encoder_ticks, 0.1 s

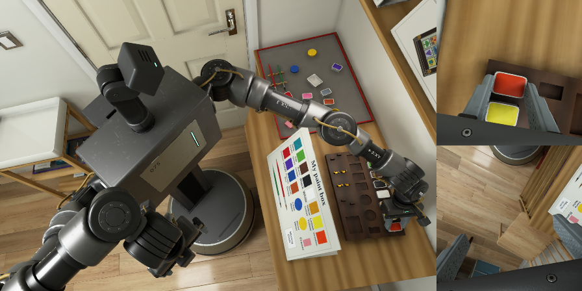R joints 143 26 -91 120 -83 53 -173, 354 -155 490, 0 0 -100, 0 100 0, 110. L joints 80 22 -116 25 -42 33 -111, 748 356 52, 31 -29 -91, -69 -73 0, 41. Torso joints 787. Base. Camera 533 -77 1178, -39 21 -90, 73 67 -16
3678,2340,1017,3414,1098,2647,83,110,2959,2295,730,2337,1566,2428,782,41,787,0,0,2048

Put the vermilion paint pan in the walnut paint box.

3678,2342,1016,3414,1098,2647,83,110,2945,2283,716,2311,1584,2444,788,35,787,0,0,2048
